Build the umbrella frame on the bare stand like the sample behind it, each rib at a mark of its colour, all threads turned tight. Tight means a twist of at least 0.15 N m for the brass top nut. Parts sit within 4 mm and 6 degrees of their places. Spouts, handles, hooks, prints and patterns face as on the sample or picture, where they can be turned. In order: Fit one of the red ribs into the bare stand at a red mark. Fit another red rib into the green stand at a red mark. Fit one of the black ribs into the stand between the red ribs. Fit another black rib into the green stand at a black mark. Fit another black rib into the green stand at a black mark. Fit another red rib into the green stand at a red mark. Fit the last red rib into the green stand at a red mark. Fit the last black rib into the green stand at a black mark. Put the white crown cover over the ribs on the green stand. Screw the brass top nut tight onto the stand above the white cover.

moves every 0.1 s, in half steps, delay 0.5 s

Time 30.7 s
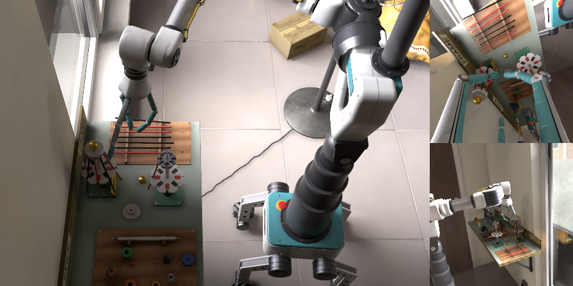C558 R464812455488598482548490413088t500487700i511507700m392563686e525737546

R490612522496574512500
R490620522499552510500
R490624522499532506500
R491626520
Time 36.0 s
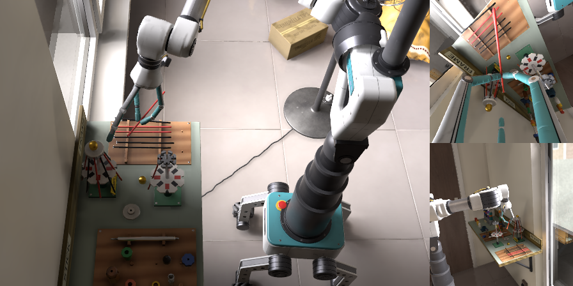C558 R473812460487596477554487417080t500494699i508504700m392563686e530734555

hold
hold
hold
R502500499
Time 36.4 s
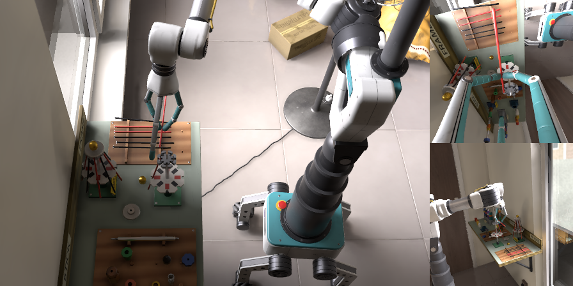C558 R486812454498597478582489444080t500494699i508504700m392563686e528734552

hold
hold
hold
R502504496500502500500
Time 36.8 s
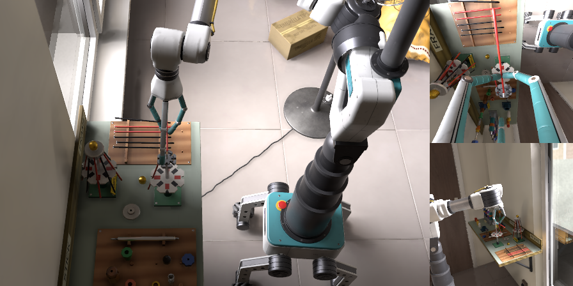C558 R488814453499598478585489448080t500494699i508504700m392563686e528735552

R503512493500504500500
R503516493
R504516495
R502516496
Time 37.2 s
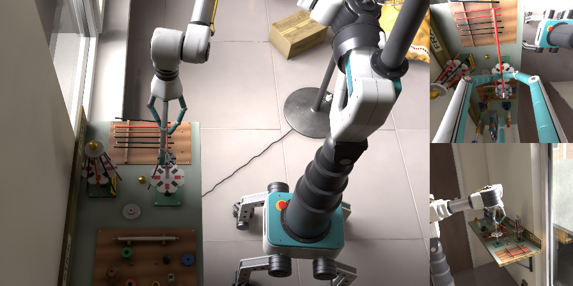C558 R488814453499598478585489448080t500494699i508504700m392563686e528735552

R502518496
R501526494
R502532492
R503538489
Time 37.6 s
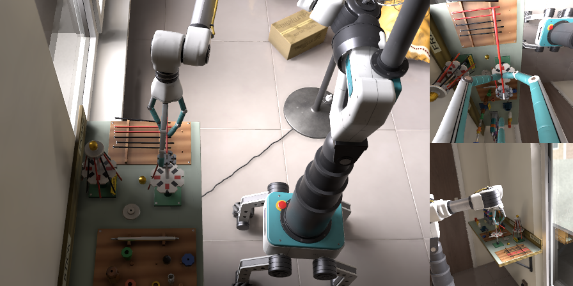C558 R488817453499598478584489446080t500494699i508504700m392563686e527736551

R503542486
R503542482
R503540477e490520483
R503536470e488516477
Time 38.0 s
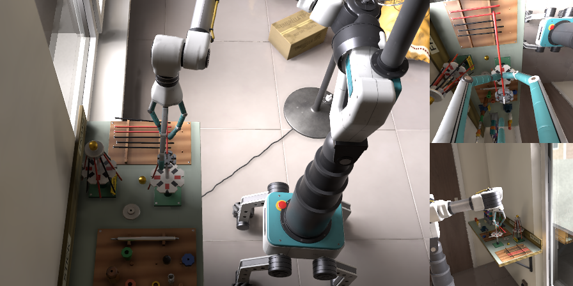C558 R488821452499598478584489446080t500494699i508504700m392563686e527739551

R503532467
R503524470
R504518476
R504510483
